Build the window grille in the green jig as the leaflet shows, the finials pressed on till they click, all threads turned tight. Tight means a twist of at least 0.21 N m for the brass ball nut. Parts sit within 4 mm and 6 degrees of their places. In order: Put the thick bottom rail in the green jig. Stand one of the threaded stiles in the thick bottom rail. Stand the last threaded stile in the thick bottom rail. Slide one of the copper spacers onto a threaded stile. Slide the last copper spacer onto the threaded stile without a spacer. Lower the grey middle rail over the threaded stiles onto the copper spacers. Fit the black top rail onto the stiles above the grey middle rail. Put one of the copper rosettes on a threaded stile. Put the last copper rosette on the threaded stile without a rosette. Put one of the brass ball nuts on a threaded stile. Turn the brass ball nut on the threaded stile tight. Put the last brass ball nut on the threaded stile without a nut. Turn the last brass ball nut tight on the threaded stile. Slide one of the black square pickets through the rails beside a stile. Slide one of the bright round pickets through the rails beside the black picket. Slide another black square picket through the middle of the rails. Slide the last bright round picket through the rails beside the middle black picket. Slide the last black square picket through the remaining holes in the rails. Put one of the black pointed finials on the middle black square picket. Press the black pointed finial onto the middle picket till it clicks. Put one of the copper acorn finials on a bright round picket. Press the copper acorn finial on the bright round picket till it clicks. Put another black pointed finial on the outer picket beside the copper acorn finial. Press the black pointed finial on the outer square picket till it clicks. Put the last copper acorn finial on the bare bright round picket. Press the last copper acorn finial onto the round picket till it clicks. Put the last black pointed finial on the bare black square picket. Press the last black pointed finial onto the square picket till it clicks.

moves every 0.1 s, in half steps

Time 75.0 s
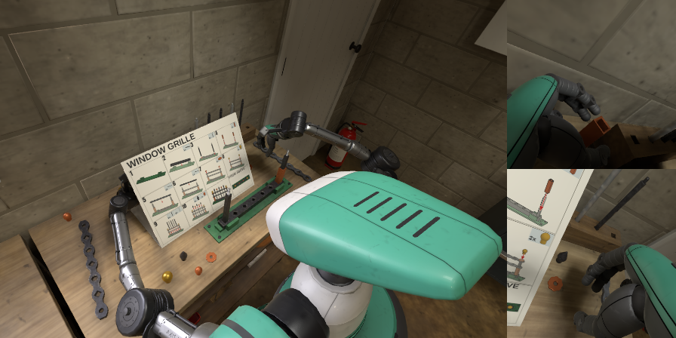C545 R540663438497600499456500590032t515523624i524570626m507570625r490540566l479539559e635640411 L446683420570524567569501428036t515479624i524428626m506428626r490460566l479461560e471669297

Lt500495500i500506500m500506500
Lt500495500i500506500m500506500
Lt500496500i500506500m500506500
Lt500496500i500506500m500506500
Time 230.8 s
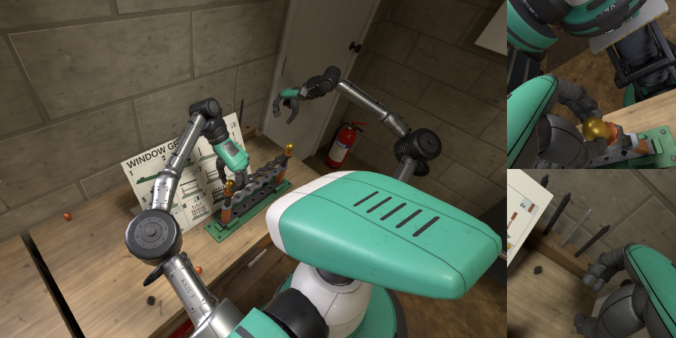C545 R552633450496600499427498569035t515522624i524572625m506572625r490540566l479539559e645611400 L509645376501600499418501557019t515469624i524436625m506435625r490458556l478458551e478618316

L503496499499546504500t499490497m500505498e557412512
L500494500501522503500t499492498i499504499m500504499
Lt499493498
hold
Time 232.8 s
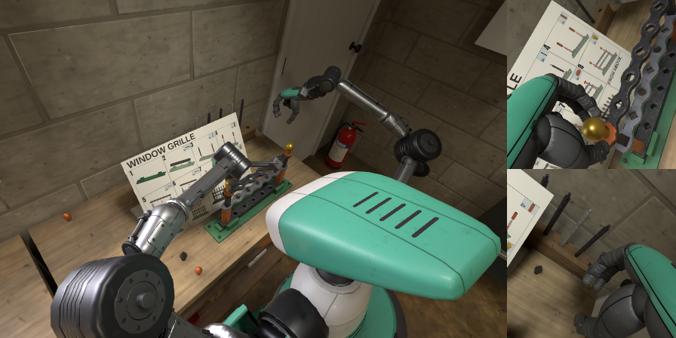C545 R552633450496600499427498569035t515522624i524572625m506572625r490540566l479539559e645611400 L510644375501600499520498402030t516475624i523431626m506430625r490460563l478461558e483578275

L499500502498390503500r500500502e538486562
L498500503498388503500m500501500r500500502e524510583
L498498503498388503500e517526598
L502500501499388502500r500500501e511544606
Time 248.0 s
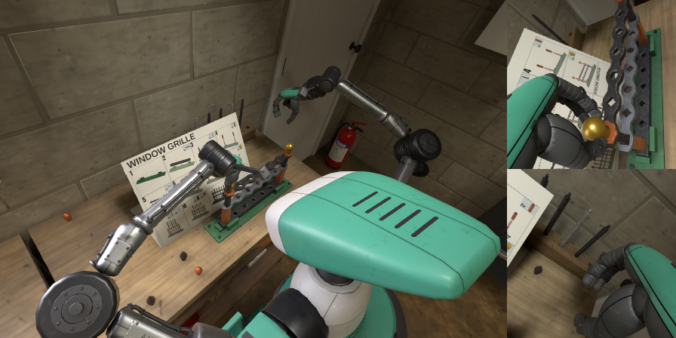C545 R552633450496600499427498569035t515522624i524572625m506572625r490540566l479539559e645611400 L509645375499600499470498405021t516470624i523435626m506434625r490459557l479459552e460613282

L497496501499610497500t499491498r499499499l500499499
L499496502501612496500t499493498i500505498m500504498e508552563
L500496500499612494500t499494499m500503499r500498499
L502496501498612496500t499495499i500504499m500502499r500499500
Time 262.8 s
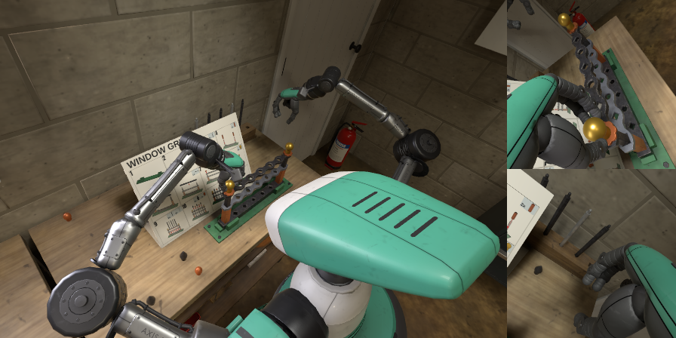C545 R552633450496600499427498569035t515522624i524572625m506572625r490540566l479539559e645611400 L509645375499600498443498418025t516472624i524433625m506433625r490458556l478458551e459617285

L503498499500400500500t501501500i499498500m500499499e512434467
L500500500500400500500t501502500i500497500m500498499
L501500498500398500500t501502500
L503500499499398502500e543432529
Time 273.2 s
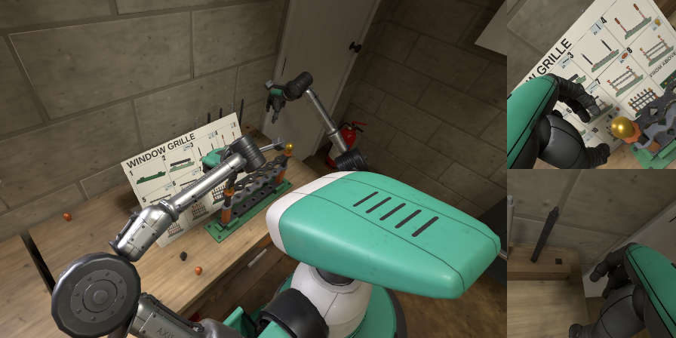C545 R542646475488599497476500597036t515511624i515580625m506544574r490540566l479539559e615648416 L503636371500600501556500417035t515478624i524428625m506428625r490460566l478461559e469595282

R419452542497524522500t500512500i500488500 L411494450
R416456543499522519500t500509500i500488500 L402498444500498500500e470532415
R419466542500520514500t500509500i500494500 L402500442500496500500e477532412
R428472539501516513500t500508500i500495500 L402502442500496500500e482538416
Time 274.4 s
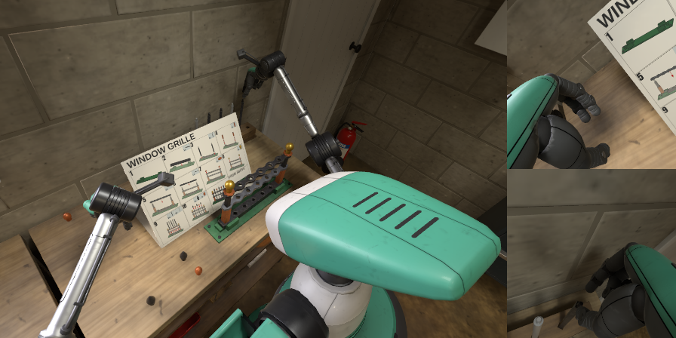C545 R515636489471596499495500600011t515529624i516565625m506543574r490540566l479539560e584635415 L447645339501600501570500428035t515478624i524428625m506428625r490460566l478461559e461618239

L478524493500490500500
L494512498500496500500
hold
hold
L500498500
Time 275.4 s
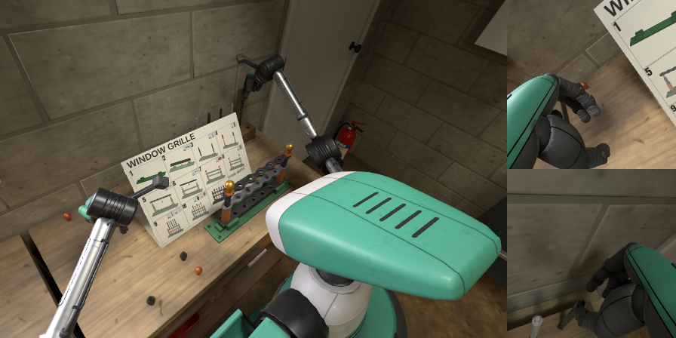C545 R515641490472596499494499600012t515528624i515566625m506543574r490540566l479539560e585637415 L445648338501600501572500430035t515478624i524428625m506428625r490460566l478461559e461620238

R500546500
R500540500
R500526500
R500512500
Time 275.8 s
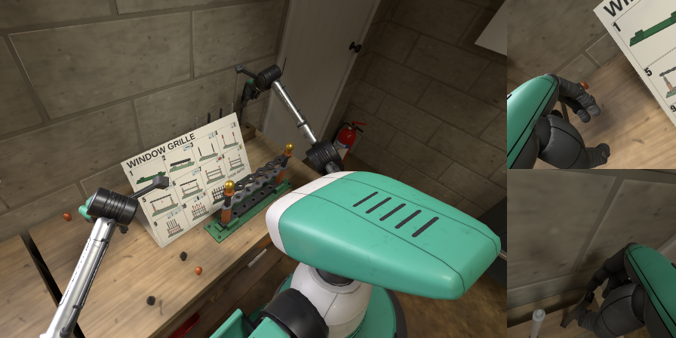C545 R515649490472596499494499600012t515528624i515566625m506543574r490540566l479539560e587643415 L445648338501600501572500430035t515478624i524428625m506428625r490460566l478461559e461620238

hold
R501498498
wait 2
Rt500505500i500495500
hold
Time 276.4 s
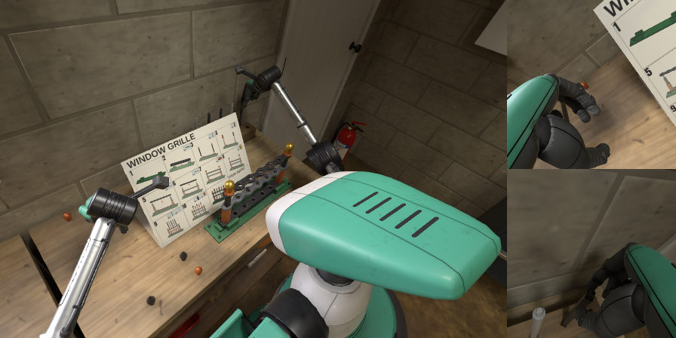C545 R515649490472596499494499600010t515529624i515565626m506543574r490540566l479539560e587643415 L445648338501600501572500430035t515478624i524428625m506428625r490460566l478461559e461620238

Rt500505500i500495500
Rt500504500i501494500
Rt500504500i501495500
Rt500504500i501494500
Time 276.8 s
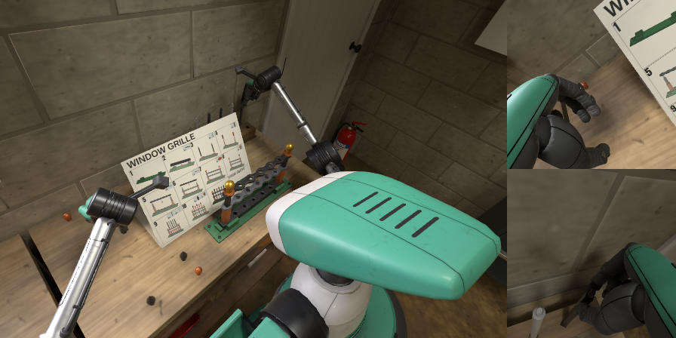C545 R515649490472596499494499600001t515534624i516558626m506543574r490540566l479539560e587643415 L445648338501600501572500430035t515478624i524428625m506428625r490460566l478461559e461620238

Rt500501500i500498500
Rt501506498i501492497m500500499r500500499l500500499
Rt501513495i502487494m500500497r500500497l500500497
Rt502517494i503484493l501500497
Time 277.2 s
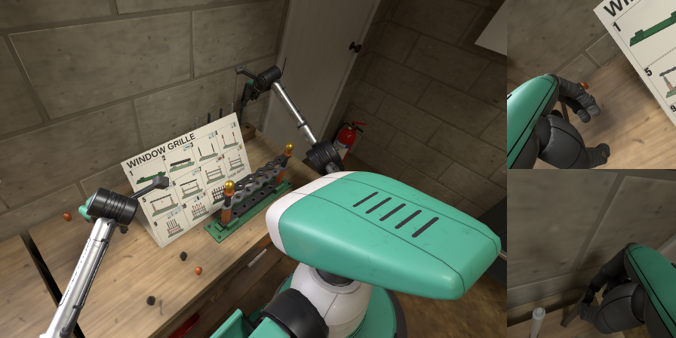C545 R515649490472596499494499600000t515535624i516556625m506543573r490540565l478539559e587643415 L445648338501600501572500430035t515478624i524428625m506428625r490460566l478461559e461620238

Rt502517494m500500497r500500497
Ri503484494m500500497r500500497l501501498
Rm500500497l501500498
Rm500500497r500500497l500500498
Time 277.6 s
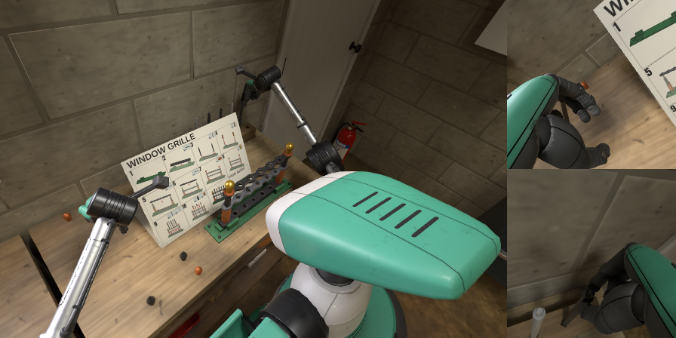C545 R515649490472596499494499600000t515536624i517555625m506544569r490540561l479540556e587643415 L445648338501600501572500430035t515478624i524428625m506428625r490460566l478461559e461620238

Rm500500497r500500497l500500498
Rl501499501
hold
hold
Rl501499502
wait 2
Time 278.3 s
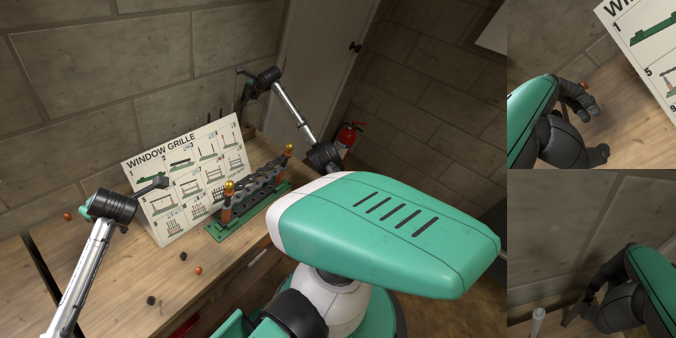C545 R515649490472596499494499600000t515536624i517555625m506544566r490540559l480538557e587643415 L445648338501600501572500430035t515478624i524428625m506428625r490460566l478461559e461620238

hold
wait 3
R500478500
R500456500
R499440497
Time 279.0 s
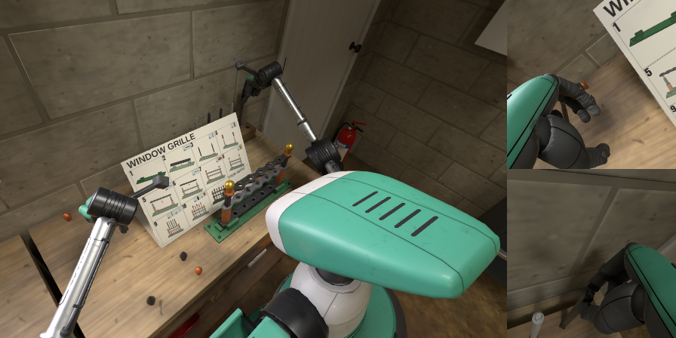C545 R515644490472596499494500600000t515536624i517555625m506544566r490540559l480538557e586641415 L445648338501600501572500430035t515478624i524428625m506428625r490460566l478461559e461620238

R502440497
R501446498
R501456498
R501472498
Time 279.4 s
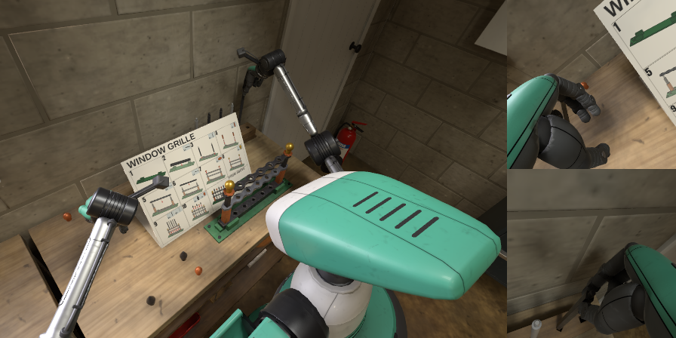C545 R515634490472596499494499600000t515536624i518555625m506544566r490540559l480538557e583634415 L445648338501600501572500430035t515478624i524428625m506428625r490460566l478461559e461620238

hold
hold
hold
hold
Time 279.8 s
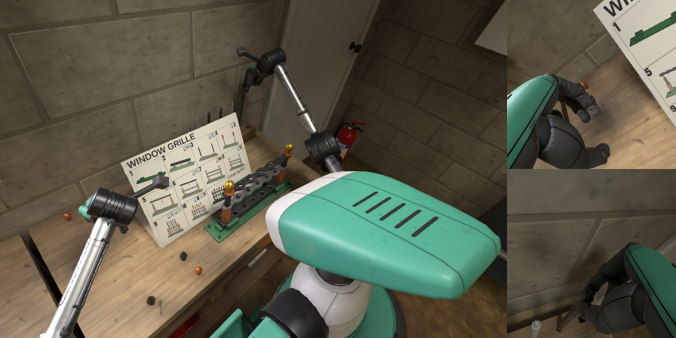C545 R515634490472596499494499600000t514536624i518555625m506544566r490540559l480538557e582633414 L445648338501600501572500430035t515478624i524428625m506428625r490460566l478461559e461620238

R503494495500498500500
R509490489
R516484479500494500500e524504507
R523476470500488500500
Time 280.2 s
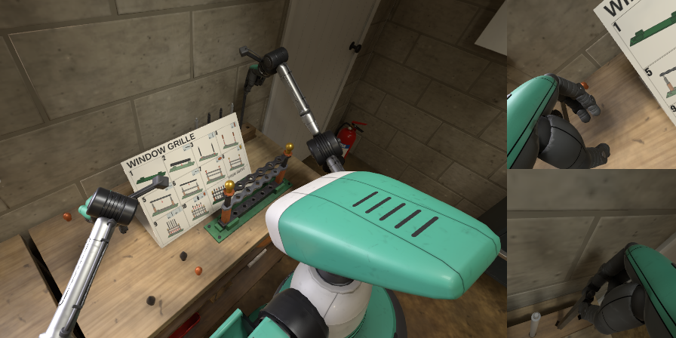C545 R517632487472596498490499600000t514536624i518555625m506544566r490540559l480538557e585634415 L445648338501600501572500430035t515478624i524428625m506428625r490460566l478461559e461619238

R528466454500482500500
R533460443500478500500
R535452430500472500500
R534446420500468500500
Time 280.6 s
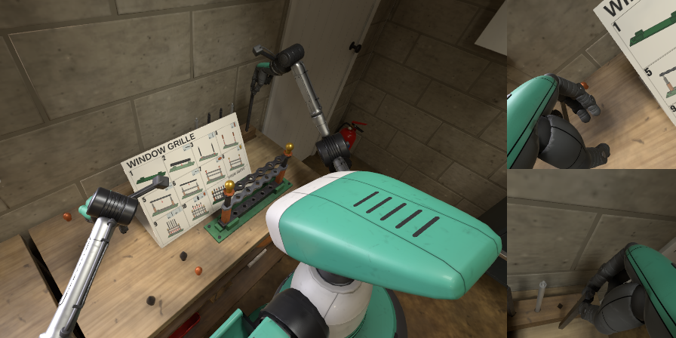C545 R524623474473596494473498596000t514536624i518555625m506544566r490540559l480538557e593636417 L445648338501600501572500430035t515478624i524428625m506428625r490460566l478461559e461619238

R532444413498464499500
R528442408498462499500e528492502
R523440405500460500500e534476503
R518442401500460500500e538468501
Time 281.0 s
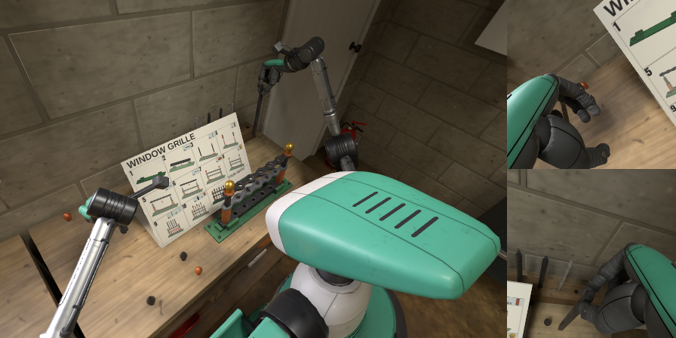C545 R530612455476596488449497586000t514536624i518555625m506544566r490540559l480538557e600634418 L445648338501600501572500430035t515478624i524428625m506428625r490460566l478461559e461620238

R510446399500460500500e539456499
R503448394498460499500e534454496
R498454395498460499500e528456494
R492456393500460500500e519458493
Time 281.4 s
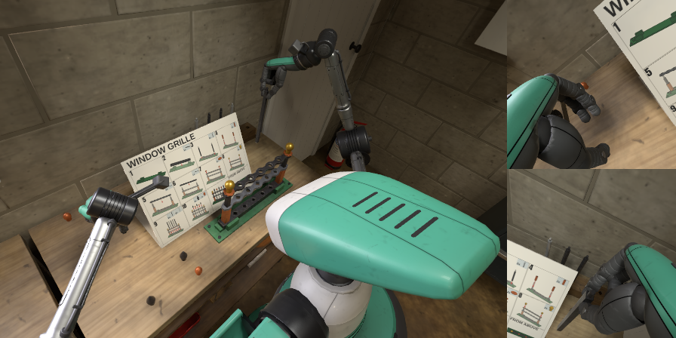C545 R530603433481597483427498568000t514536624i518555625m506544566r490540559l480538557e607626417 L445648338501600501572500430035t515478624i524428625m506428625r490460566l478461559e461620238

R486464392500460500500e510462492 Le503492499
R480470390497460501500e489470495
R474478391497460501500e478484497
R470490393498462499500e465490498
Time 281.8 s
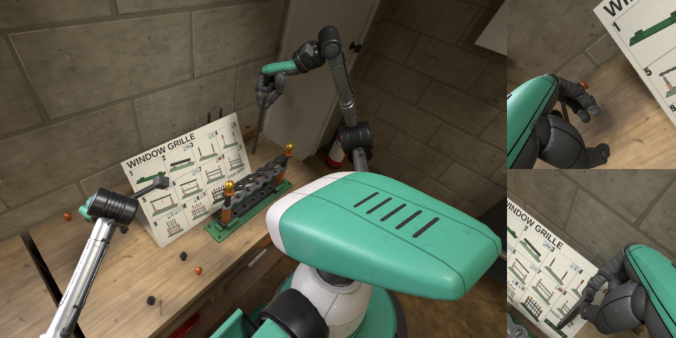C545 R526598410487597478411498545000t514536624i518555625m506544566r490540559l480538557e606620416 L445648338501600501572500430035t515478624i524428625m506428625r490460566l478461559e461619238

R468496400500464500500
R471502406500466500500
R475510418500470500500
R476514431498476499500
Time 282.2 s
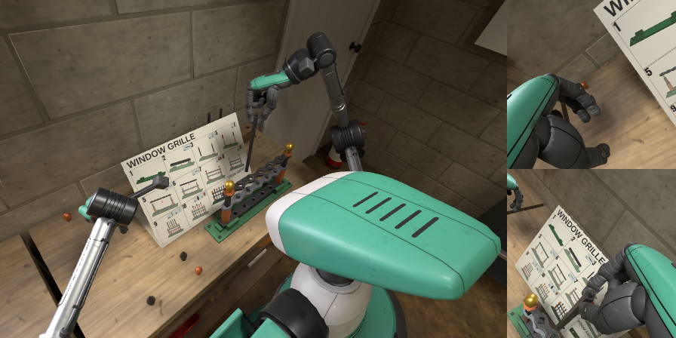C545 R521599391492597477403498524000t514536624i518555625m506544566r490540559l480538557e598619416 L445648338501600501572500430035t515478624i524428625m506428625r490460566l478461559e461619238

R481514449498482499500
R487512465499488502500
R493508478499494502500
R496504488
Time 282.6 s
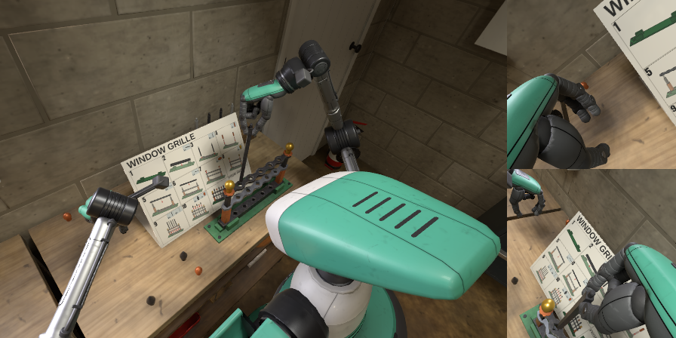C545 R518602385494597475401498517000t514536624i518555625m506544566r490540559l480538557e595621416 L445648338501600501572500430035t515478624i524428625m506428625r490460566l478461559e461619238

R499502494500498500500
hold
hold
hold
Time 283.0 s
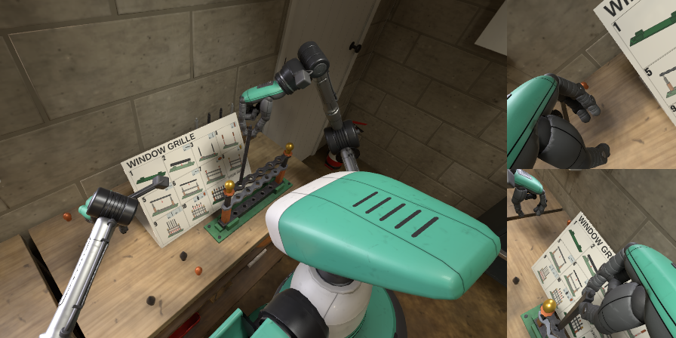C545 R518602384494597475401498516000t514536624i518555625m506544566r490540559l480538557e594621416 L445648338501600501572500430035t515478624i524428625m506428625r490460566l478461559e461619238

R500500500
R500504500500496500500
R500508500
R500508500
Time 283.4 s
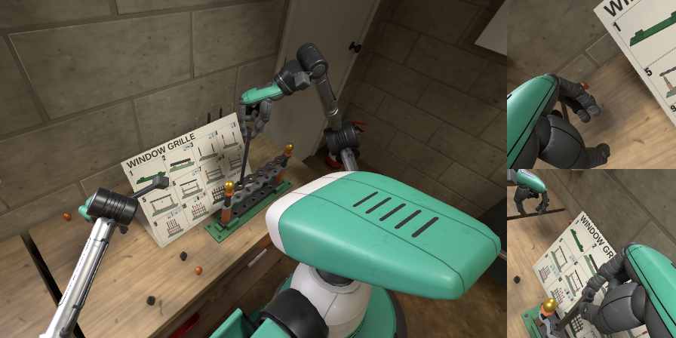C545 R518604384495597475401498514000t514536624i518555625m506544566r490540559l480538557e595622416 L445648338501600501572500430035t515478624i524428625m506428625r490460566l478461559e461619238

R500508500
R500508500
R500508500
R503510499
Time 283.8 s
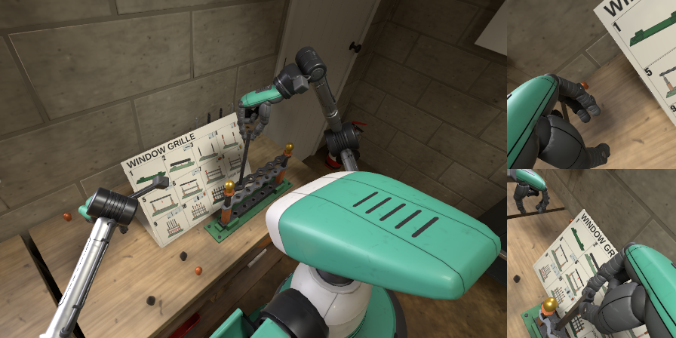C545 R518606384495597475401498514000t514536624i518555625m506544566r490540559l480538557e595623416 L445648338501600501572500430035t515478624i524428625m506428625r490460566l478461559e461619238

R503508499
hold
hold
hold
R498520499
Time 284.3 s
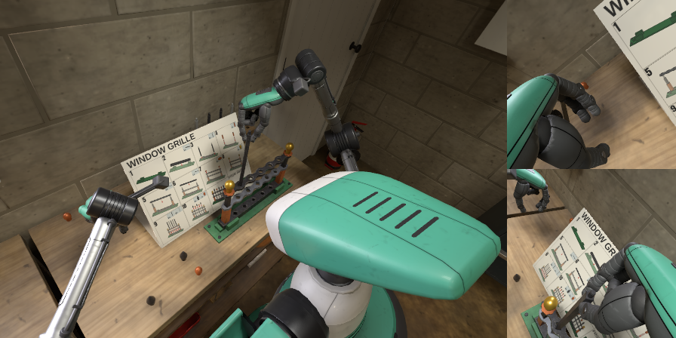C545 R518607384495597475401498514000t514536624i518555625m506544566r490540559l480538557e596624416 L445648338501600501572500430035t515478624i524428625m506428625r490460566l478461559e461619238

R498542499500498500500
R500558500e532534507
R502566501e535534504
R500574500e538538504
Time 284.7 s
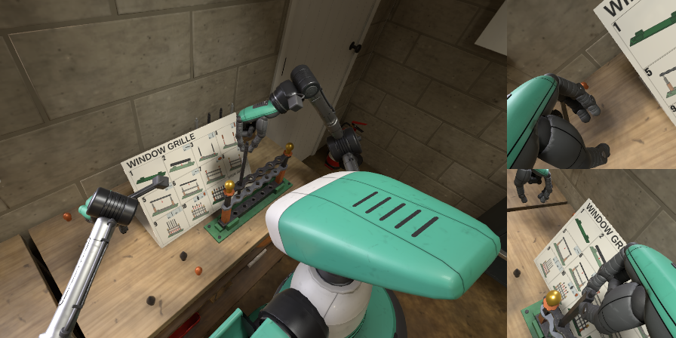C545 R518618384495597475401498513000t514536624i518555625m506544566r490540559l480538557e601631418 L445648338501600501572500430035t515478624i524428625m506428625r490460566l478461559e461619238

R500580500
R500582500
R500580500
R501578498
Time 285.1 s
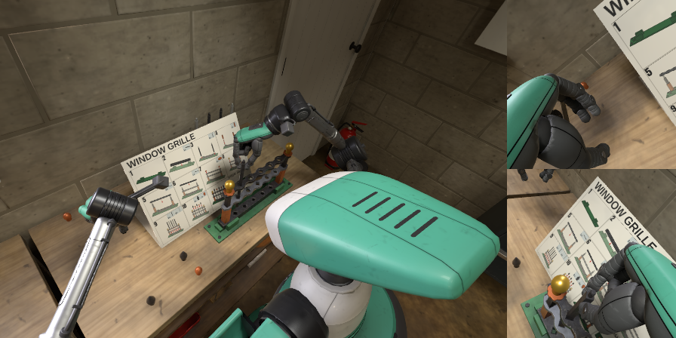C545 R518635384495597475401498513000t514536624i518555625m506544566r490540559l480538557e609639417 L445648338501600501572500430035t515478624i524428625m506428625r490460566l478461559e461619238

R501574498
R500560500
R500542500
R500522500
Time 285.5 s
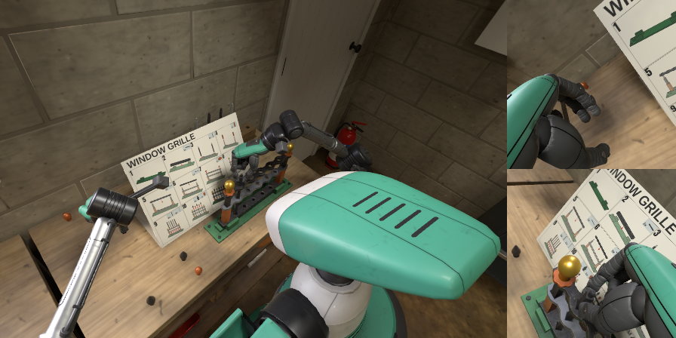C545 R518648384495597475401498513000t514536624i518555625m506544566r490540559l480538557e615644416 L445648338501600501572500430035t515478624i524428625m506428625r490460566l478461559e461619238

hold
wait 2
Rt502508497i501492497l500499501
R501496498t500501500i500499500l500500501
Rt500499500i500501500l500501500
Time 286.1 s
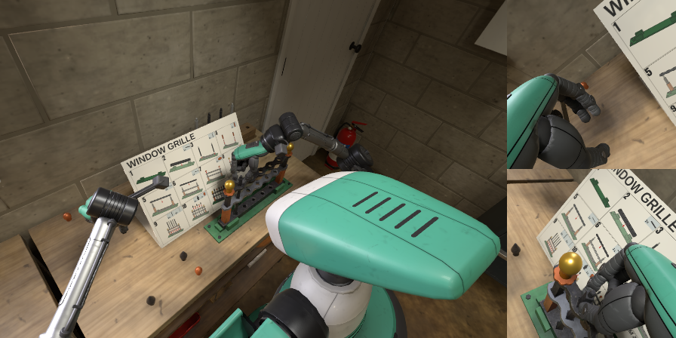C545 R518649384495597475401498513000t514535624i518556626m506544566r490540559l479537557e615644416 L445648338501600501572500430035t515478624i524428625m506428625r490460566l478461559e461619238

R500492500t500499500i500501500l500501500
R500476500t500498500i500502500
R500456500t501498500i500503500l501500500
R498444503t501493500i499508500m500500503r500500502l501500501
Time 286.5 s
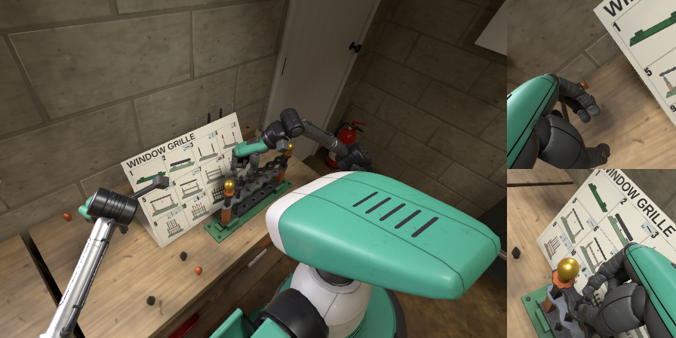C545 R518644384495597475401498513003t514533624i518559626m506544566r490540558l479538557e613643417 L445648338501600501572500430035t515478624i524428625m506428625r490460566l478461559e461619238

R493442510501500498500t501495500i498507499m500500505r500500504
R479446534501502498500m500500506r500499504l500500501
R464452560502504497500m500500505r500500502l500501501e457472503
R451458578505508496500i499501500m500500502r500500502
